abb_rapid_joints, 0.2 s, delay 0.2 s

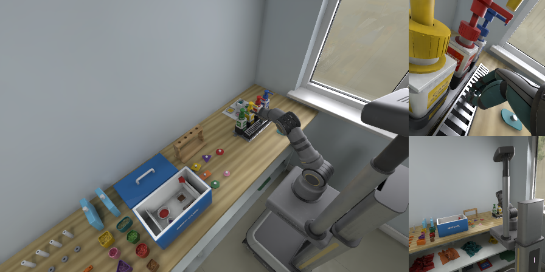R joints 2 46 -30 90 -28 24 101, 538 -294 61, 28 -3 -96, -1 -100 3, 4, tips 13 30 104, 21 46 105, 5 46 106. Torso joints 581. Base. Camera 31 675 1059, 52 -44 -74, -70 -72 -6
MoveAbsJ [1.5,45.6,-29.9,90.2,-28.3,23.6,101.0], vmax, fine, tool0;
g_MoveTo 3.5;
Set_thumb [12.9,29.6,104.3];
Set_index [20.5,45.7,105.3];
Set_middle [5.1,45.7,105.6];
Set_torso [581.2];
Set_base [0.0,0.0,0.0];

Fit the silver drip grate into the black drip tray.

MoveAbsJ [0.2,46.3,-31.4,90.9,-29.1,23.0,102.1], vmax, fine, tool0;
g_MoveTo 0.0;
Set_thumb [13.8,40.6,101.2];
Set_index [19.1,40.2,103.3];
Set_middle [4.6,40.9,103.4];
Set_base [-0.1,-0.1,0.0];
